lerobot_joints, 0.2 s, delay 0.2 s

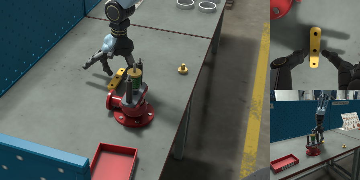R joints -17 72 -13 78 26 30 -14, 829 107 50, 6 0 -100, 99 8 6, 38, tips 0 -32 176, 30 124 157, 0 29 178, -30 124 157. Torso joints 754. Camera 277 1169 881, 32 -72 -61, -91 -42 1
{"j1.pos": -16.5, "j2.pos": 72.1, "j3.pos": -13.5, "j4.pos": 78.0, "j5.pos": 25.5, "j6.pos": 29.5, "j7.pos": -14.2, "grip.pos": 25, "thumb_x.pos": 0.0, "thumb_y.pos": -31.7, "thumb_z.pos": 175.8, "index_x.pos": 30.3, "index_y.pos": 124.2, "index_z.pos": 156.9, "middle_x.pos": 0.0, "middle_y.pos": 29.3, "middle_z.pos": 178.3, "ring_x.pos": -30.3, "ring_y.pos": 124.4, "ring_z.pos": 157.2, "t1.pos": 753.7}

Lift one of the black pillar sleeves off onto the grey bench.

{"j1.pos": -18.7, "j2.pos": 62.8, "j3.pos": -14.4, "j4.pos": 85.8, "j5.pos": 24.2, "j6.pos": 31.1, "j7.pos": -13.0, "grip.pos": 19, "thumb_x.pos": 0.0, "thumb_y.pos": -26.9, "thumb_z.pos": 174.7, "index_x.pos": 30.3, "index_y.pos": 122.9, "index_z.pos": 158.2, "middle_x.pos": 0.0, "middle_y.pos": 21.5, "middle_z.pos": 176.6, "ring_x.pos": -30.3, "ring_y.pos": 123.0, "ring_z.pos": 158.5, "t1.pos": 753.7}
